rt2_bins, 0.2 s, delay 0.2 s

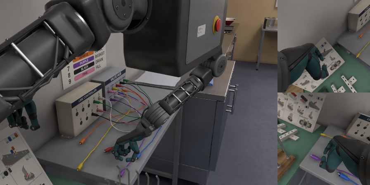R 191 -14 38, -7 29 -95, 97 24 0, 2, tips 18 34 106, 18 59 107, 6 43 74, -10 40 66. L 334 258 266, -21 0 -98, -98 1 21, 8, tips 17 -30 107, 18 -64 108, 6 -44 74, -10 -40 66. Base. Camera -306 647 672, 50 -77 -39, -84 -55 0

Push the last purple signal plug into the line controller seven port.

0 128 129 117 128 128 125 243 128 128 128 128 128 128 128 128 128 128 128 128 128 128 128 128 128 128 232 128 128 128 128 128 128 128 128 128 128 128 128 128 128 128
